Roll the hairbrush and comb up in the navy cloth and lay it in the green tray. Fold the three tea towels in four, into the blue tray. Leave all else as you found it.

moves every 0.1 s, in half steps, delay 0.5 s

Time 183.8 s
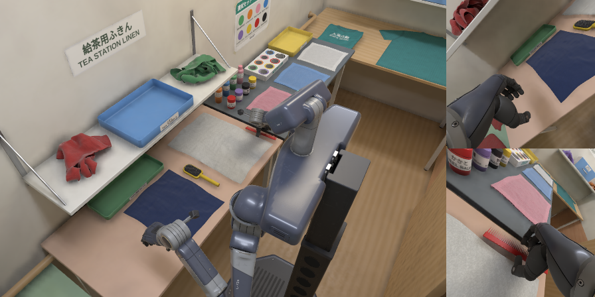C546 R552814582500600500553500585016t517525607i517568608m506545565r490541558l478541552e612756532 L447773398500600500575500434042t515481624i521425625m504425625r488424622l472423610e507763329

R503498499
hold
hold
R492492488500496500500
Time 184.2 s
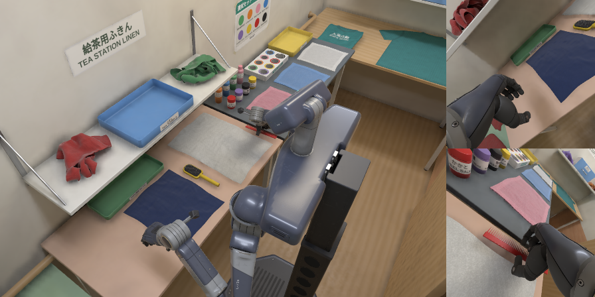C546 R552812582500600500553500585016t517525607i517568608m506545565r490541558l478541552e612755532 L447773398500600500575500434042t515481624i521425625m504425625r488424622l472423610e507763329

R482482475500492500500e500492506
R473472461500486500500e499488508
R466466451500482500500e499490508
R462466445500480500500e492494510
R462468445500478500500e487494512
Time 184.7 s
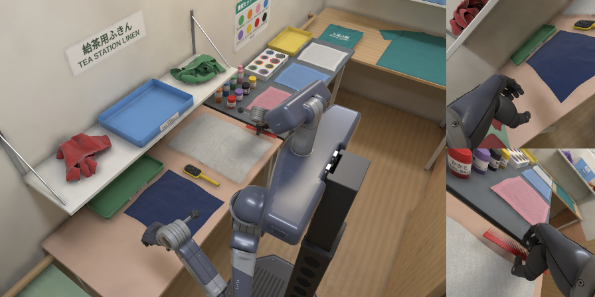C546 R552812582500600500552500585016t517525607i517568608m506545565r490541558l478541552e612755532 L447773398500600500575500434042t515481624i521425625m504425625r488424622l472423610e507763329

R460474445500478500500e484496513
R458480444498478499500e477498514
R456486443498478499500e473502513
R456494443499478502500e469506511
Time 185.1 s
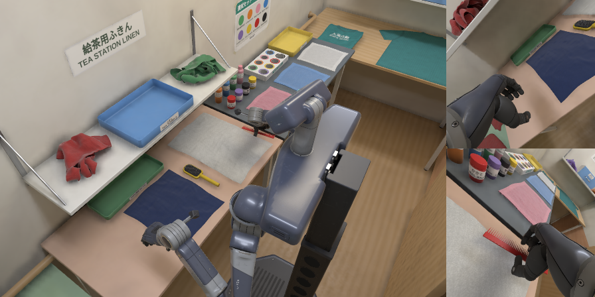C546 R544805571500600501540499592016t517525607i517568608m506545565r490541558l478541552e611753534 L447773398500600500575500434042t515481624i521425625m504425625r488424622l472423610e507763329

R455498442499478502500e467508512
R455500440500476500500e461508512
R455500442500476500500e459506511
R456500443500478500500e454508511
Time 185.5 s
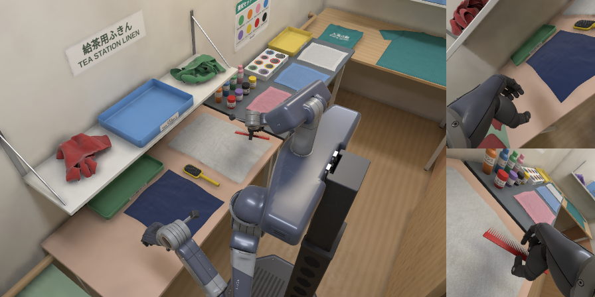C546 R536800561500600500526500597016t517525607i517568608m506545565r490541558l478541552e606753537 L447773398500600500575500433042t515481624i521425625m504425625r488424622l472423610e507762329

R456500443500478500500e450508510
R455498442499478502500e449506509
R455498442499478502500
R455500442500478500500
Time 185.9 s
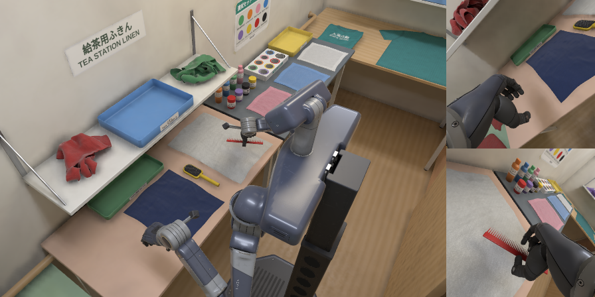C546 R525800548500600500509500600016t517525607i517568608m506545565r490541558l478541552e598754540 L447773398500600500575500433042t515481624i521425625m504425625r488424622l472423610e507762329

R454500444500478500500
R454500444500478500500
R455498442500478500500e440502499
R456498443499478502500e439498496
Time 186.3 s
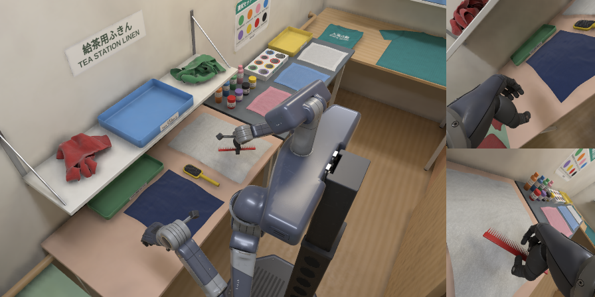C546 R514800534500600500490500599016t517525607i517568608m506545565r490541558l478541552e586756542 L447773398500600500575500434042t515481624i521425625m504425625r488424622l472423610e507763329

R456500445499478502500e440500493
R454500444500478500500e440504488
R454498444500476500500e441500486
R456498445499476502500e444498483
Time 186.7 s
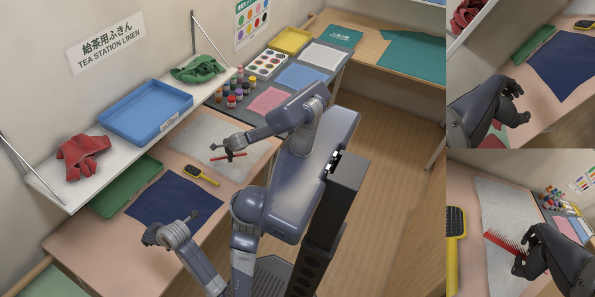C546 R504800523500600500475500597016t517525607i517568608m506545565r490541558l478541552e573758542 L447773398500600500575500434042t515481624i521425625m504425625r488424622l472423610e507762329

R456498443499478502500e444496483
R455500442500478500500e443496481
R454500444500478500500e446496478
R456498445499478502500e449494477
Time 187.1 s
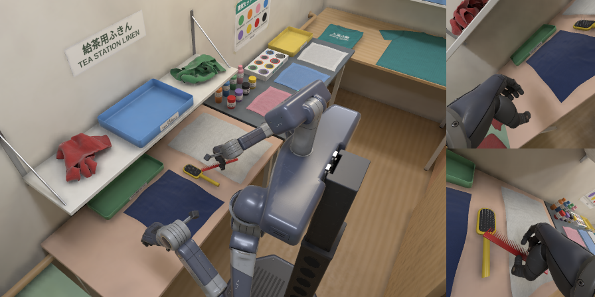C546 R492800509500600501457499590016t517525607i517568608m506545565r490541558l478541552e559758539 L447773398500600500575500434042t515481624i521425625m504425625r488424622l472423610e507763329

R456500445499480502500e450494475
R456504445499482502500e449496470
R456510445500484500500e453496468
R457514446500486500500e456498465
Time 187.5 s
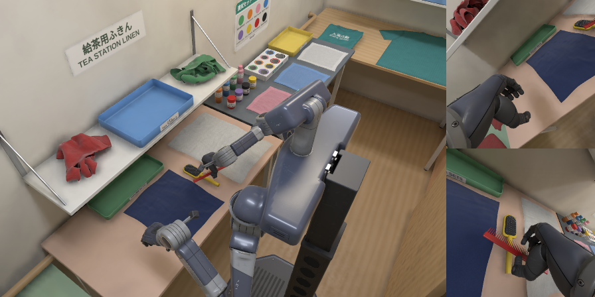C546 R483800498500600501443500582016t517525607i517568608m506545565r490541558l478541552e547757535 L447773398500600500575500434042t515481624i521425625m504425625r488424622l472423610e507762329

R459518446499486502500e461500464
R459524446499486502500e463502463
R459526448499486502500e464502461
R460526451499486502500e468502461
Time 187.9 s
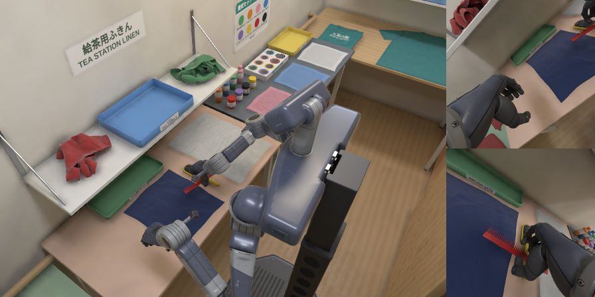C546 R471801484500600501431500572016t517525607i517568608m506545565r490541558l478541552e535756529 L447773398500600500575500434042t515481624i521425625m504425625r488424622l472423610e507763329

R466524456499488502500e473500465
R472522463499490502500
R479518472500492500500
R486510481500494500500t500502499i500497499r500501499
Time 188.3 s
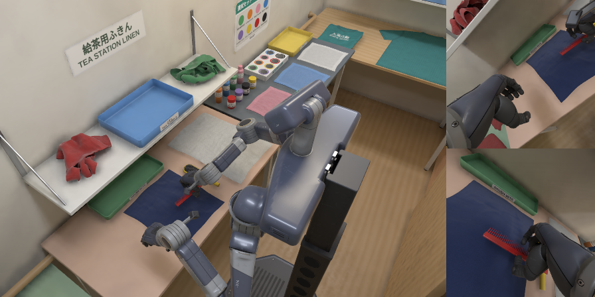C546 R461807472500600501424500565016t517525607i517568608m506545565r490541558l478541552e526756520 L447773398500600500575500434042t515481624i521425625m504425625r488424622l472423610e507763329

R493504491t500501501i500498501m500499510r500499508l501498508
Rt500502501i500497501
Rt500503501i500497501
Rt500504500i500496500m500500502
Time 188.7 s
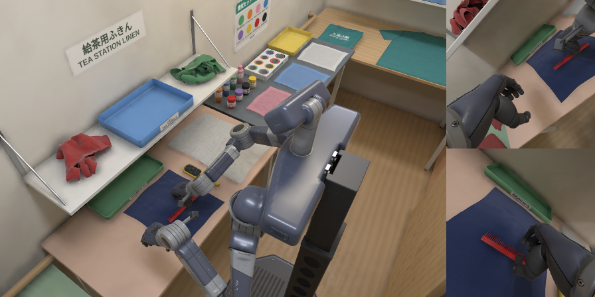C546 R455811465500600501419499559011t517528605i518563607m506545565r490541558l478541552e521756513 L447773398500600500575500434042t515481624i521425625m504425625r488424622l472423610e507763329

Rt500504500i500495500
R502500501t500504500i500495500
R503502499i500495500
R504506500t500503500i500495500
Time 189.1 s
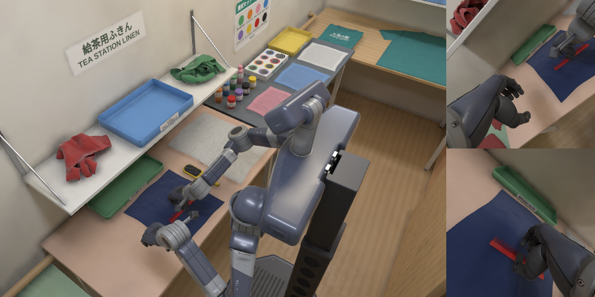C546 R453813463500600501418500557006t517531606i518560608m506544574r490540565l479539559e520756512 L447773398500600500575500433042t515481624i521425625m504425625r488424622l472423610e507763329

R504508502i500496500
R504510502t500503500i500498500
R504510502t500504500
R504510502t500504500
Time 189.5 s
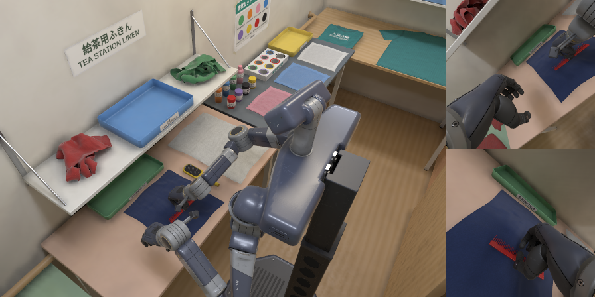C546 R453813463500600501418500557000t517535606i519555608m506543574r490540566l479539560e520757512 L447773398500600500575500434042t515481624i521425625m504425625r488424622l472423610e507763329

R504510500t500502499i500499499
R503510499t501502498i501497498m500500499r500500499l500500499
R503510499m500500497r500500497l500500497
R504510502
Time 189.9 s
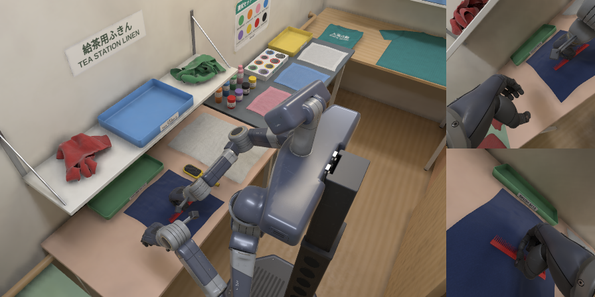C546 R453815463500600500418500557000t517539607i519552608m506543574r490540566l479539560e521758511 L447773398500600500575500434042t515481624i521425625m504425625r488424622l472423610e507763329

R504508502m500500497r500500497l500500497
R504506502m500500497r500501498l500501498
Rr500501498
R502500501m500500498
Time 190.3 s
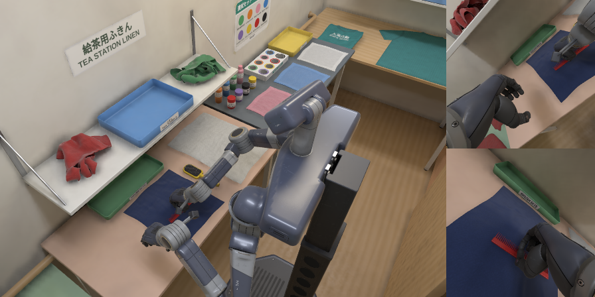C546 R453817462500600500418500557000t517540606i519551608m507543574r490540565l479539559e522759511 L447773398500600500575500434042t515481624i521425625m504425625r488424622l472423610e507763329

hold
hold
hold
Rt500501499
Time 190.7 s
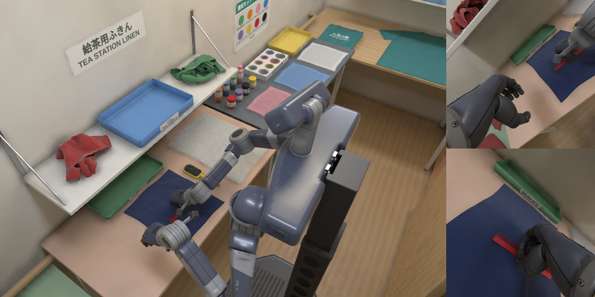C546 R453819463500600501418499557000t518540606i520551607m507544569r490541561l478540555e522759511 L447773398500600500575500434042t515481624i521425625m504425625r488424622l472423610e507763329

R504500502
R504502502
hold
hold
R504490502
R504482502
R502476501i500499499
R502476501e493486506
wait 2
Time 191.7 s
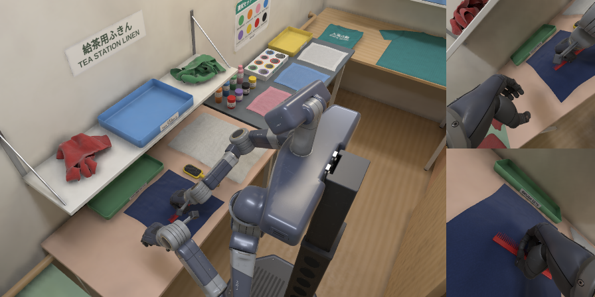C546 R454819463500600501418499557000t518539606i520551607m507543568r490541561l478540555e522759511 L447773398500600500575500434042t515481624i521425625m504425625r488424622l472423610e507763329

R502498501
hold
hold
hold
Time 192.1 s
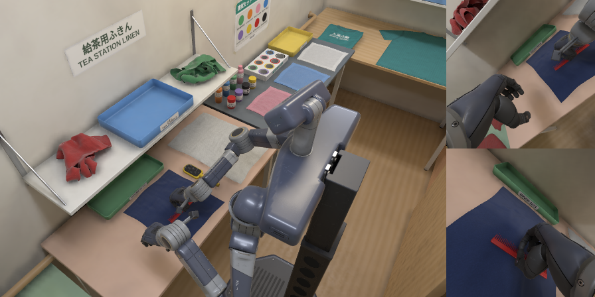C546 R454815463500600500418499557000t518539606i520551607m507543568r490541561l478540555e521757512 L447773398500600500575500434042t515481624i521425625m504425625r488424622l472423610e507763329

R516488504500498500500t500499500i500501500 L503500503500504500500t500509500i500492500m500491500r500492500l500491500e495506507
R530476510t499492502i498510501m500500502r500500502l500500501 L503500508500508500500t500515500i500485500m500485500r500485500l501488500e493514512
R546462515498496499500t498484502i497520501m500499504r500498503l500500502 L505502513500512500500e489516515
R557452519498496499500t499483501i497518500r500498503 L507502520499516502500m500493500e488514514
R564452524500496500500i499514499m500500502r500500502l500500502 L506504526499518502500l499496499e482508512
R565456527500496500500t500493500i499507499m500501503r500500502 L507506531500520500500l499497499
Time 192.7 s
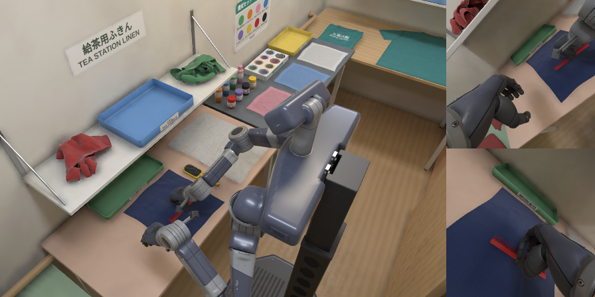C546 R454814463500600501418500557000t518539606i520551607m507543568r490541561l478540555e522757513 L447773398500600500574500433042t515482624i521424625m504424625r488424622l472422610e507763329

R566468529500494500500t500497499 L511508537500524500500
R564478533501494498500r500500501l500499501 L510510543500526500500
R562484532501494498500l501499501e547494543 L513512553500528500500
R562488534500494500500l501499501e550490542 L516512561500530500500
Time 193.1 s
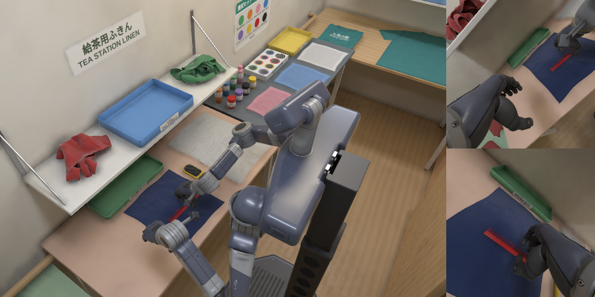C546 R464806466500600500416500555019t516523607i517570608m507543572r490539564l478540557e527756521 L448774402500600500567500426071t515496624i521410625m504410625r488410622l473411609e504766332

R561490536500494500500e556492543 L520512567500530500500
R560490538501494498500e559490540 L522514574502528501500
R556490536501496498500e561486536 L521516576502528501500
R552492532500496500500e562484534 L521516576500528500500
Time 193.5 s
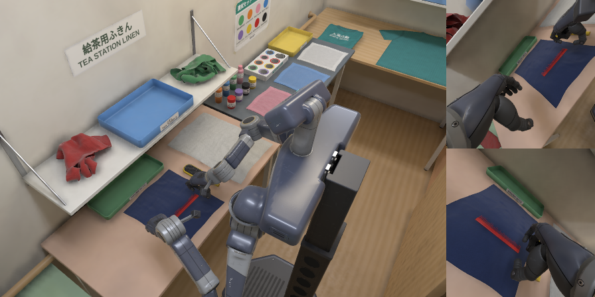C546 R478799473500600500414500551026t516519606i516575607m507544575r490540566l478540559e538756531 L449776410500600500552500415072t515497624i521410625m504410625r488409622l472408608e498766335

R548494531500494500500 L521516576500526500500
R544494531 L520516577502524501500
R541496528501496498500 L520516577502526501500
R539496527498494499500 L521516576500526500500e448490552
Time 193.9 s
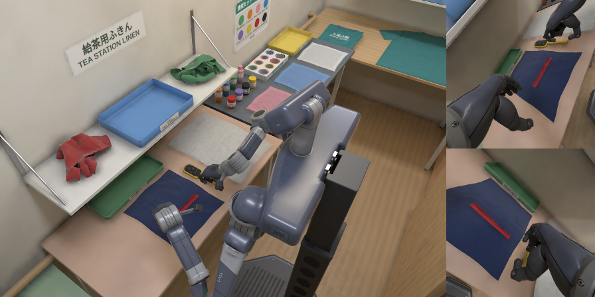C546 R492797482500600500412500547026t516519606i516575607m507544575r490540566l479539559e551753539 L453780428500600500529500404072t515497624i521410625m504410625r488409622l472408608e487766341

R535496525500494500500 L519516575500526500500e450488553
R531498524500496500500 L519518575502526501500e458492560
R526500521500496500500 L519520575502526501500e463494563
R522500520 L519520575502524501500e466494566
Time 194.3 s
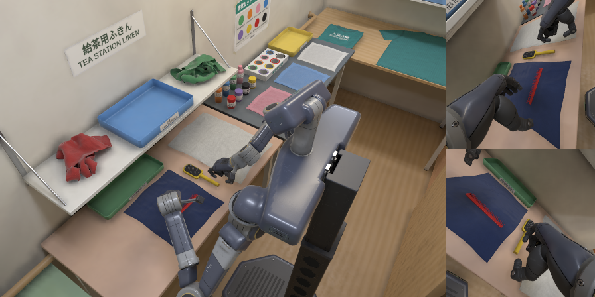C546 R502796488500600500410500544026t516519606i516575607m507544575r490540566l479539559e565750545 L458784445500600500509500400072t515497624i521410625m504410625r488409622l472408608e475765351

R520498519500498500500 L517520574502522501500e470492568
R518498518500498500500 L515520573502520501500
R519498517500498500500 L517522574502520501500
R520500515 L517524574502522501500
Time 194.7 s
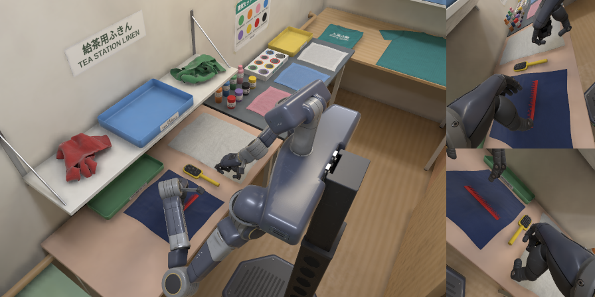C546 R508795493500600500409500541026t516519606i516575607m507544575r490540566l479539559e578744548 L461788460500600499491499400072t515497624i521410625m504410625r488409622l472408608e465763365

R516500513500498500500 L515522573502522501500
R514500512 L515522573502520501500
R513500512 L515524573500520500500e496484578
R511498509500498500500 L514524571500520500500e500482578
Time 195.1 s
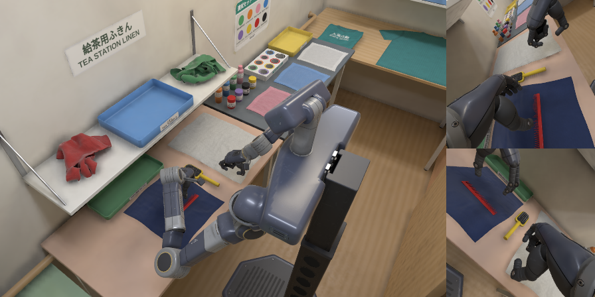C546 R512795498500600500408500539026t516519606i516575607m507544575r490540566l479539559e587739549 L465792477500600500474500403072t515497624i521410625m504410625r488409622l472408608e459761380

R508498506 L512522565502518501500e507486572
R506500502 L512520555502516501500
L507514540502512501500
R503498499 L505508526502508501500
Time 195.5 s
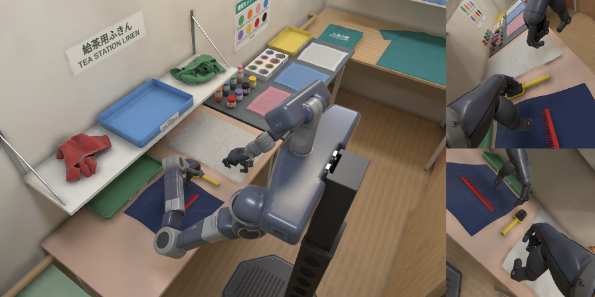C546 R516795501500600500408500538026t516519606i516575607m507544575r490540566l479539559e595735549 L469799496500600499457500410072t515497624i521410625m504410625r488409622l472408608e457758398

R501498498 L502504512
L502500501
hold
hold
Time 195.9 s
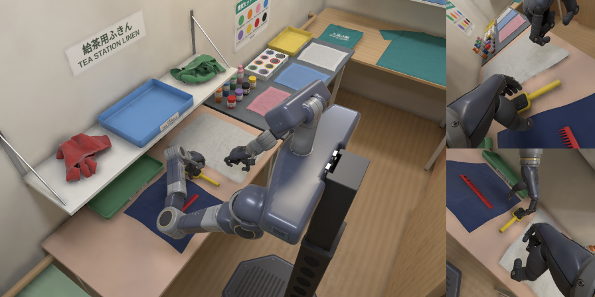C546 R517795503500600500407500537026t516519606i516575607m507544575r490540566l479539559e597733548 L471803509500600499446500416072t515497624i521410625m504410625r488409622l472408608e460756412

hold
hold
L502498496
R500498496 L502498494
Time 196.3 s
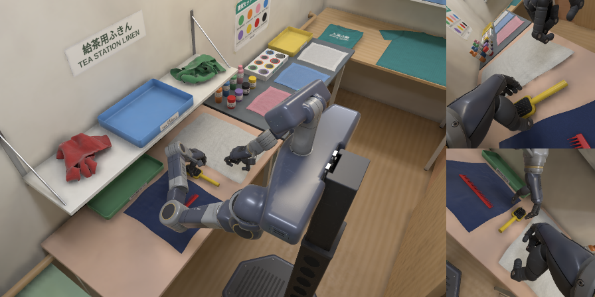C546 R517795503500600500407500537026t516519606i516575607m507544575r490540566l479539559e598733548 L471804511500600500445500417072t515497624i521410625m504410625r488409622l472408608e460756414

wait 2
R502500496
hold
Rt500499501i500501502
Rt502495508i500507510m499501511r500499505l500499501
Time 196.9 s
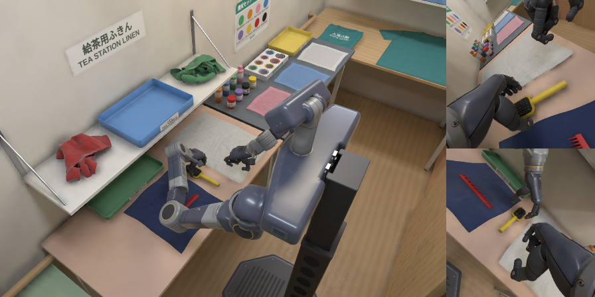C546 R517795503500600500407500537026t516519606i516575607m507544575r490540566l479539559e597733548 L471804510500600500445500417072t515497624i521410625m504410625r488409622l472408608e460756413

Rt503486515i501518516m498514534r499501525l501498514
Rt500477515i502522514m498537546r497526550l499510538
Rt498476508i504517506m499557535r497557549l493542546
Rt499484501i504508501m500541515r499557527l491562527
Rt498493499i503505499m500523501r500536505l494552503
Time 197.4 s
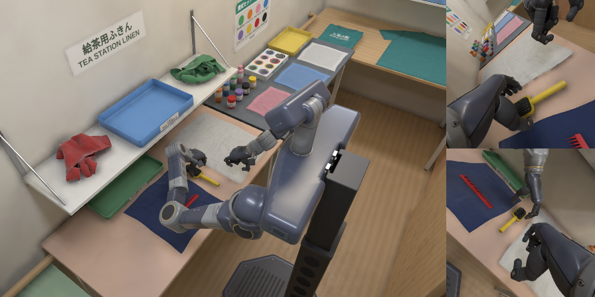C546 R517795503500600500407500537032t517515612i516581615m506543582r490539569l479538561e597733548 L471804510500600500445500417072t515497624i521410625m504410625r488409622l472408608e460756413

Rm500511500r500517498l500523495
Rr500510498l501507497
Ri500501500l500504498
Rt500499500
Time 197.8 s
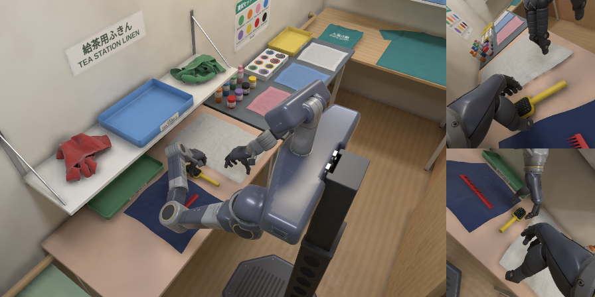C546 R517795503500600499407500537093t517490623i520602625m504595626r487588624l473577610e597733548 L471804510500600500445500417072t515497624i521410625m504410625r488409622l472408608e460756413

Rr500501500
hold
hold
L500502500
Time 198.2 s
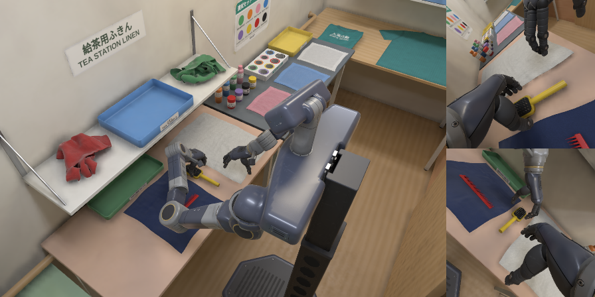C546 R517795503500600500407500537096t515488623i521606624m504606626r488606621l472601604e597733548 L471804510500600500445500417072t515497624i521410625m504410625r488409622l472408608e460756413

L498504504500502500500
L497508507
L494512510
L494516510500502500500
L494516508
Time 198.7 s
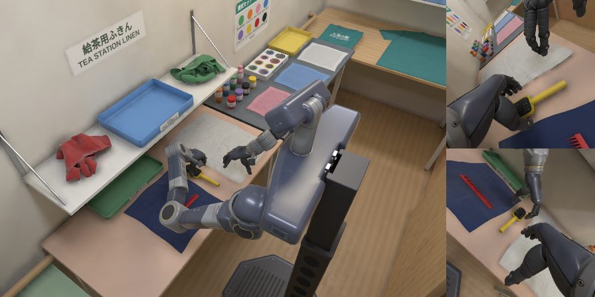C546 R517795503500600500407500537096t515487623i521606624m504606626r488607621l472604602e597733548 L471804510500600500445500417072t515497624i521410625m504410625r488409622l472408608e460756414

L498516506502502501500
L497518503
L495520502
L497520503
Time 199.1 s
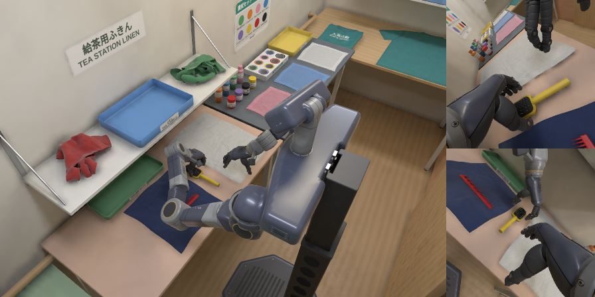C546 R517795503500600500407500537096t515487623i521606624m504606626r488607621l472604602e597733548 L470807513500600500443500418072t515497624i521410625m504410625r488409622l472408608e462756417

L497516501
L498514499
L498510499
L501506498
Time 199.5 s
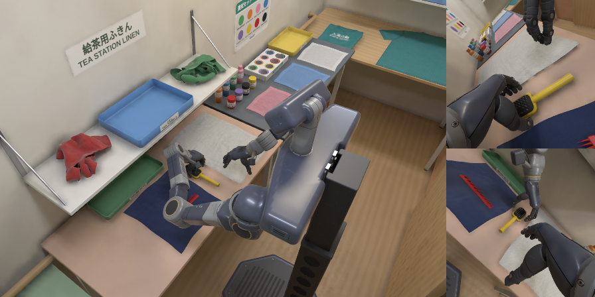C546 R517795503500600500407500537096t515487623i521606624m504606626r488607621l472604602e597733548 L469812515500600500443500418072t515497624i521410625m504410625r488409622l472408608e463757419

L501502498
hold
hold
Lt500494500i500505500m500504500r500504500l500507501
